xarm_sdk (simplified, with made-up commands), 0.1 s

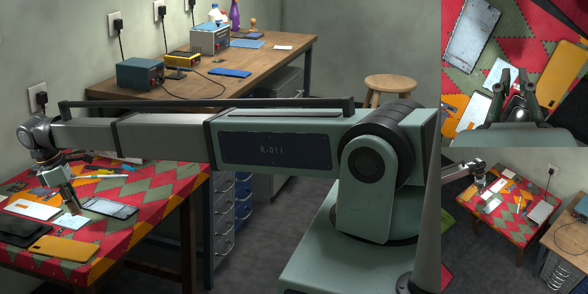R 838 -206 64, -27 -17 -95, -52 85 0, 15. Base. Camera -46 848 797, 37 -84 -39, -91 -41 0
arm.set_servo_cartesian([837.6, -205.9, 63.8, -179.9, -18.8, -148.7])
arm.set_gripper_position(133)
base.move(0.0, 0.0, 0.0)

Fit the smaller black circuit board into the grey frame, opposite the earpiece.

arm.set_servo_cartesian([849.8, -190.9, 60.9, -180.0, -19.3, -118.9])
base.move(0.0, -0.1, 0.0)
